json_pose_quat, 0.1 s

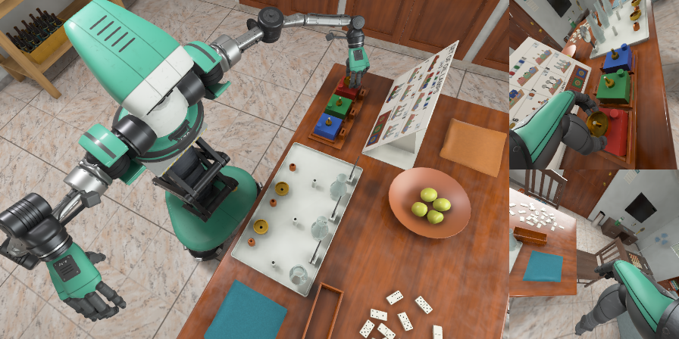R 397 -417 435, 0 0 -100, 94 -34 0, 96, tips 15 -12 123, 21 106 124, 4 106 125, -13 107 122, -28 104 102. L 413 660 92, -1 0 -100, -73 68 1, 47, tips 16 -14 125, 24 -76 125, 6 -76 125, -10 -42 56, -22 -42 51. Base. Camera 755 -260 1092, -36 31 -88, 78 62 -10
{"right": {"position": [0.397, -0.417, 0.435], "rotation": [0.001, 0.819, 0.574, -0.002], "gripper": 0.096, "thumb": [0.015, -0.012, 0.123], "index": [0.021, 0.106, 0.124], "middle": [0.004, 0.106, 0.125], "ring": [-0.013, 0.107, 0.122], "little": [-0.028, 0.104, 0.102]}, "left": {"position": [0.413, 0.660, 0.092], "rotation": [0.004, 0.401, -0.916, -0.003], "gripper": 0.047, "thumb": [0.016, -0.014, 0.125], "index": [0.024, -0.076, 0.125], "middle": [0.006, -0.076, 0.125], "ring": [-0.010, -0.042, 0.056], "little": [-0.022, -0.042, 0.051]}, "base": [0.000, 0.000, 0.000]}

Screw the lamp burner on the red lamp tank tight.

{"left": {"position": [0.413, 0.660, 0.093], "rotation": [0.003, 0.427, -0.904, -0.003], "gripper": 0.045, "ring": [-0.010, -0.041, 0.056], "little": [-0.021, -0.042, 0.051]}}
